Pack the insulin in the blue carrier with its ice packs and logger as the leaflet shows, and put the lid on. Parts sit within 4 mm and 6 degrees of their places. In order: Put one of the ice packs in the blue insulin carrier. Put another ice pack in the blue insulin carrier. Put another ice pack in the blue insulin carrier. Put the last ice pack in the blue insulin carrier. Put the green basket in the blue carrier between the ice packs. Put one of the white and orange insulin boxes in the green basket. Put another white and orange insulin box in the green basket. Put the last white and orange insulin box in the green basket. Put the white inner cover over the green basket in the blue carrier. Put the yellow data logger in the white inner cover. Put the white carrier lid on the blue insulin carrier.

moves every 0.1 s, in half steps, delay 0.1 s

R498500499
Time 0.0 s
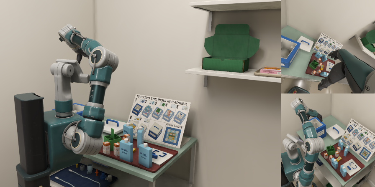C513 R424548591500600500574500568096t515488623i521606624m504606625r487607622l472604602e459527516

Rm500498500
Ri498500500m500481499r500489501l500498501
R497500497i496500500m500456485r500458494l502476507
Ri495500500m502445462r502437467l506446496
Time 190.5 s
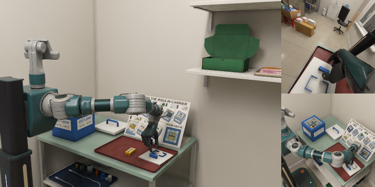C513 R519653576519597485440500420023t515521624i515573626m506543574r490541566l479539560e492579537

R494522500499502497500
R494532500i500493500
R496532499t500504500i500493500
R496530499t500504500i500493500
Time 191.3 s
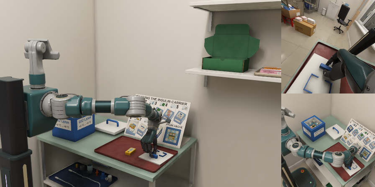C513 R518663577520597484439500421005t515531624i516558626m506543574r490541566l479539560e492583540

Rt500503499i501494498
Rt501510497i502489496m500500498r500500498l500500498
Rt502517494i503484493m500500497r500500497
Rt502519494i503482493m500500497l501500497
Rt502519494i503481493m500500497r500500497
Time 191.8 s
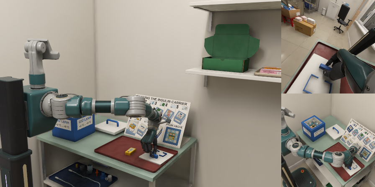C513 R518663576520597484439500421003t515532624i516555626m506543572r490541565l478539558e492583539

Rm500500497r500500497l501501497
Rm500500497r500500497
R498496499m500500497r500500497l500500498
R498488499t502518494m500500497r500500497l500500498
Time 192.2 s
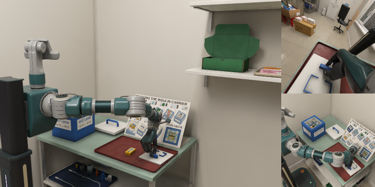C513 R518663576520597484439500421002t515532624i516555626m506543569r490540561l479540555e492583539

R498476499
R496466501500502500500m500500497r500501497l500501498
R488460504500506500500
R473460516500516500500e499484504
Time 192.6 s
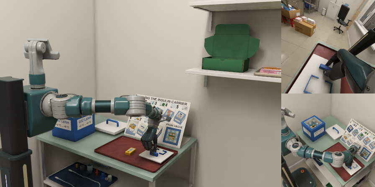C513 R518659577520597484438500421003t515532624i516555626m506544565r490541558l479540553e492582538

R456458530501526498500m500501499r499501499l500501499e499482515
R438458547501540498500
R423456554500550500500
R415454560500556500500
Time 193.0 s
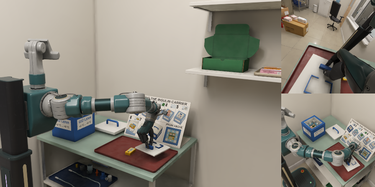C513 R512651581518597482428500430003t515532624i516555626m507544563r490542556l478541551e492578540

R411452563500558500500e497486514
R409452564501560498500e498484512
R408450566503560499500e498484506
R409452564502560501500e499488504
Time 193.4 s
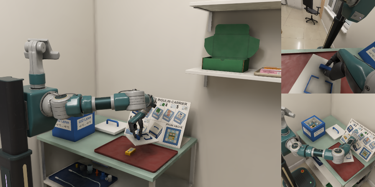C513 R492641595509596475405501469003t515532624i516555626m507545563r490542556l478542551e491576543

R411450565502560501500e498486499
R409452564501562498500e498484499
R408452566503562499500e497480495
R409452564503560499500e497478497
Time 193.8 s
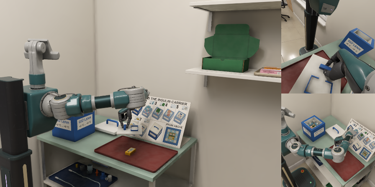C513 R473631609499596473401502511003t514532624i516555626m507545563r490542556l478542551e491572543

R409452564502560501500t504519494i503482493r500501499e496478499
R409450564502562501500e495474503
R409450564503562499500e493470508
R409452564501560498500e489460513
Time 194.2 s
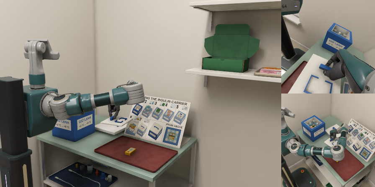C513 R455621622489596476415503552003t515532624i516555626m507545563r490542556l478542551e490567544

R407452564501560498500e484450522
R407452564503562499500e476436528
R406454566503562499500e465422537
R404464565503562499500e448406548
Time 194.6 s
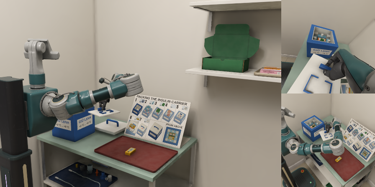C513 R436611636481597482444504583003t515532624i516555626m507545563r490543556l478542551e486556549

R402474566503564499500e425388559
R401484568503564499500e391370569
R402492566503562499500
R408496562501560498500e342392574
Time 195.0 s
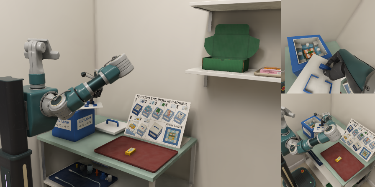C513 R416606650475597492486505599003t515532624i516555626m507545563r490543556l478542551e471533561

R413498557501558498500e359432569
R423502552502550501500e390468564
R432506545502544501500e419492559
R446510535502536501500e446506554
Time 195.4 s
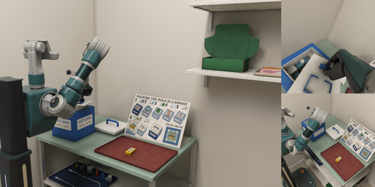C513 R399606663475597502526505597003t515532624i516555626m507545563r490543556l478542551e442517576

R458514526502526501500e463516547
R471514518500518500500e478516535
R480512510500512500500e489516526
R487506506500508500500e500514519
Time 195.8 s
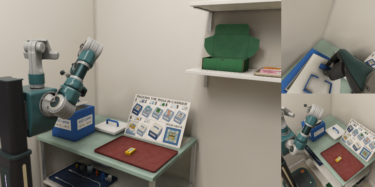C513 R390609669476597507545505589003t515532625i516555626m507545563r490543556l478542551e434519585

R492504504e506512515
Re506508508
hold
hold
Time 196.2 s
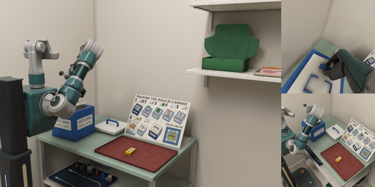C513 R388610671476597508548505588003t515532625i516555626m507545563r490543556l478542551e434521588

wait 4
R499500497
hold
hold
hold
R501504498504502499500e505506504
R503508499507504498500e507508504
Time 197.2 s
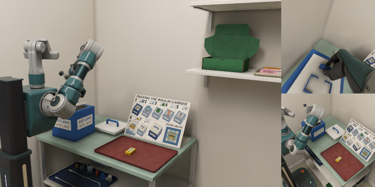C513 R388610670476597508548505588003t515532625i516555626m507545563r490543556l478542551e434521588

R503510497507504498500e509510505
R503508497507502498500e509508505
R503506499e507506504
Re503504503
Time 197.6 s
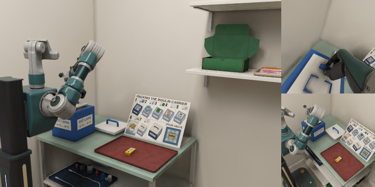C513 R389612670477596513550500587003t515532625i516555626m507545563r490543556l478542551e436523589

R498500499
hold
hold
R498506499502502501500e506508506
R498512499e513516513
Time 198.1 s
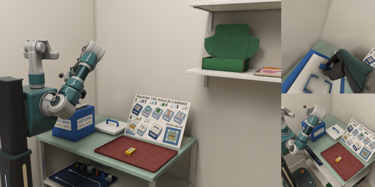C513 R390612671477596514550499587003t515532625i516555626m507545563r490543556l478542551e436523589

R498518499e516522514
R500518500e516524514
R498518499e516524514
R496516499e516522514
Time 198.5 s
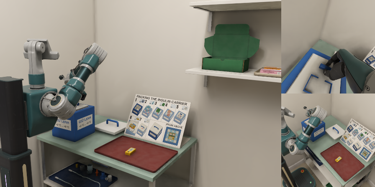C513 R390615671477596515551499586003t515532625i516555626m507545563r490543556l478542551e439527591

hold
hold
hold
R499512497e508514509
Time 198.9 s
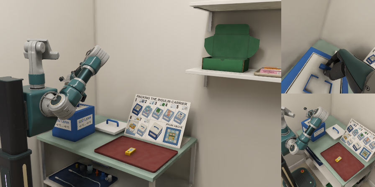C513 R390617671477596515551499586003t515532625i516555626m507545563r490543556l478542551e441529593

R498524499e514524515
R498530499e515532520
R498528499e515530518
R499524497e516530516
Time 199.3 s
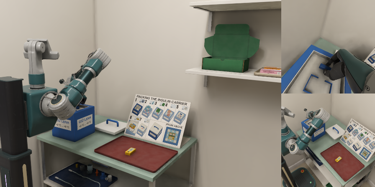C513 R390622671477596515551499586003t515532625i516555626m507545563r490543556l478542551e443533595

R499518497e515526511
R498510499e508518507
hold
hold
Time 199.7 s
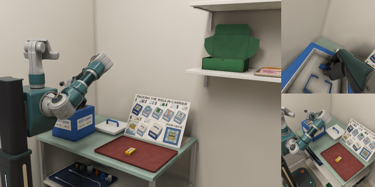C513 R390625671477596515551499586003t515532625i516555626m507545563r490543556l478542551e445538598

hold
Rt501510498i501491497
Rt500501500i500499500
Rt500499500i500501500
Rt500499500i500501500
Rt500498499i500502499
Rt501498499i500503499
Rt500492500i499512499m500500502r500500503l500499501
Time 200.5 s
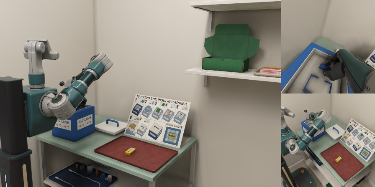C513 R390625671477596515551499586007t515529625i516557626m507545563r490543556l478542551e445538598

Rt500493500m500499507r500499503l501498505
Rt499496500i499508500m500500505r500498507l500499504
Rt500501500i500502500m500500503r500499504l500499503
R499490497t500503500m500500502l500500502e507504498
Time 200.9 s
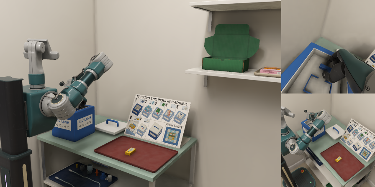C513 R390625671477596515551499586018t515523624i515568626m507544568r490541560l478540555e445538598

R499472497t500503500i500499500r500500502e519508494
R504450493500504500500m500500502l501500502e525498483
R513430485501508498500m500500502r500500502e519476468
R534434469499516497500m500500502r500500502l500500502e516464457
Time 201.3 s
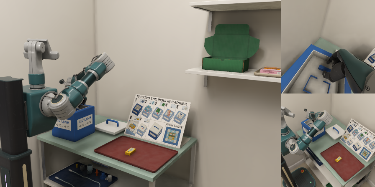C513 R390620670477596515551499586015t515526624i515568626m507544570r490541563l478540557e448538596

R555462449497526497500m500500502r500500502l500500502e520466452
R573490438495534496500m500500502e524474453
R579502434496538494500m499500502r500499501e525482456
R579510434494538494500e524488460
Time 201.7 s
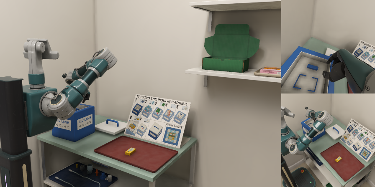C513 R401611661482597517565499576015t515526624i515568626m507543573r490541565l478540559e452531586

R577522435493538496500e524494466
R576534437493536496500m500500501e524500472
R576540437493536496500e525506477
R573542438493536496500e526510479
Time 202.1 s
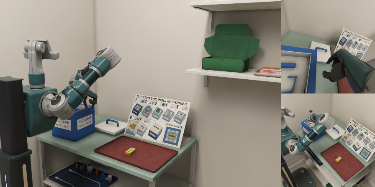C513 R418615648489598517583499556015t515526624i515568626m506543574r490540566l478540559e458529578

R573544438494536498500e528514478
R573544440494536498500e541530480
R573544440492536497500e565560477
R573546438492536497500e579586472
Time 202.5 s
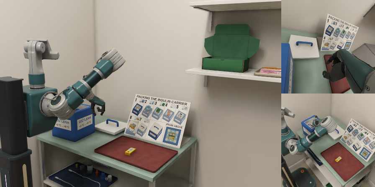C513 R433623636494599515593500536015t515526624i515568626m506543574r490540566l478540559e465533573

R573546438492534497500e573588463
R573546440492534497500e563580456
R571544439494536498500e550566451
R573544440494536500500e539552446
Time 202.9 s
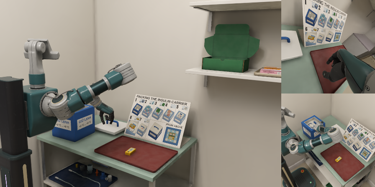C513 R450634622499599511600500508015t515526624i515568626m506543574r490540566l478540559e480550565

R573544440494534500500e538558437
R575544439494534500500e533560433
R573544438494534500500
R570542441494534500500e522552434
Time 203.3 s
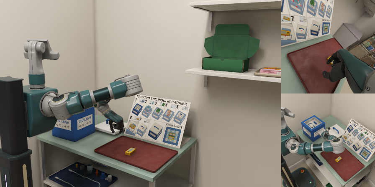C513 R466644609501600506599501483015t515526624i515568626m506543574r490540566l478540559e488562552

R564540448494532500500e518550439
R555534455496526501500e511534449
R541524465496520501500e504522463
R528516473497514501500e502524469
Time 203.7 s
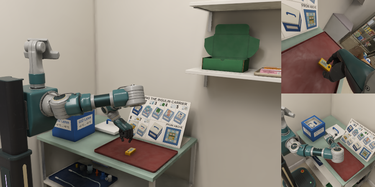C513 R480652598500600502592501461015t515526624i515568626m506543574r490540566l478540559e491571540

R518510483498510499500e504522476
R512506489498506499500e503516486
R506504494500504500500
R501502496
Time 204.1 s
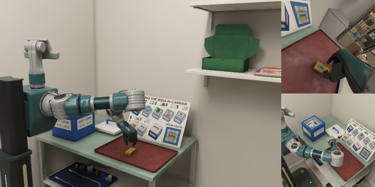C513 R485655593500600500589500454015t515526624i515568626m506543574r490540566l478540559e491575535

hold
hold
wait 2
R498500499t500497500i500502500
R497504501t500492500i500508500
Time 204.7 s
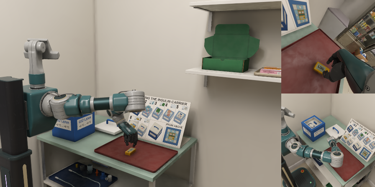C513 R486655593500600501588501453015t515526624i515568626m506543574r490540566l478540559e491575534

R497512501498500499500t500491500i500509500
R497522501
R498530499
R496532499
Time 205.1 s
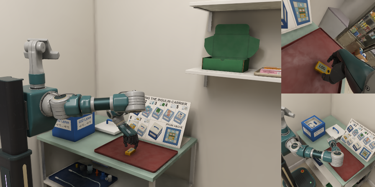C513 R486659593500600500588500453028t515517624i515577626m506543575r490540566l478540559e492576536

R496530499
R498524499
R498514499
R498504499500500500500
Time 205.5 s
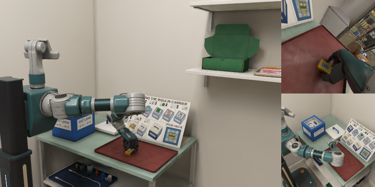C513 R486665593500600500588500453029t515517624i515577626m506543575r490540566l478540559e492579538

hold
hold
Rt500506500i500495500
hold
Ri500494500
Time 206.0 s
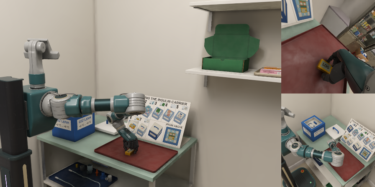C513 R486665593500600500588500453025t515519624i515575626m506543574r490540566l478540559e492579538

Rt500504500i500494500
Rt500504500i500494500
Rt500504500i500497500
Rt500503499i500495499m500500499
Rt501507498i501491497m500500497r500501498l501500498
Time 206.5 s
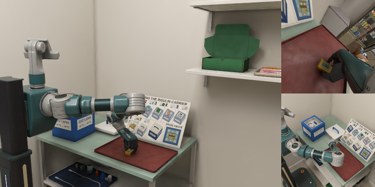C513 R486665593500600500588500453019t515523625i515570626m506543574r490540566l478540559e492579538

Rt501511497i501487496r500500497
Ri501489497m500500497r500500497l501500497
R496492501t501512498m500500497r500500497
R491480503500498500500m500500497r500500497l500500498
